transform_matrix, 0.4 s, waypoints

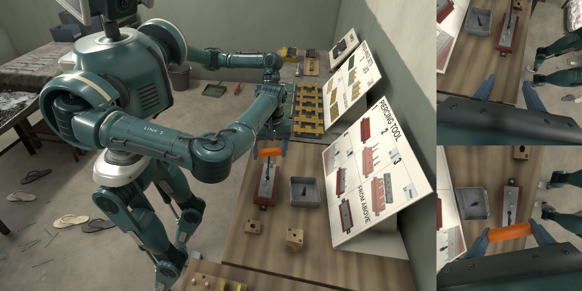R 451 36 972, 1 -1 -100, -95 -31 -1, 79. L 419 261 965, 0 -57 -82, -100 0 -1, 58. Base. Camera 498 -650 1548, -23 75 -62, 97 25 -6
right matrix: 0.306 -0.952 0.010 0.451 -0.952 -0.306 -0.011 0.036 0.014 -0.006 -1.000 0.972; gripper: 0.079
left matrix: -0.008 -1.000 0.005 0.419 -0.821 0.004 -0.571 0.261 0.571 -0.008 -0.821 0.965; gripper: 0.058
base: 0.000 0.000 0.000

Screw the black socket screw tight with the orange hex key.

right matrix: 0.826 -0.563 0.011 0.450 -0.563 -0.826 -0.012 0.036 0.016 0.003 -1.000 0.975; gripper: 0.065
left matrix: -0.008 -1.000 0.006 0.419 -0.821 0.003 -0.571 0.261 0.571 -0.009 -0.821 0.966
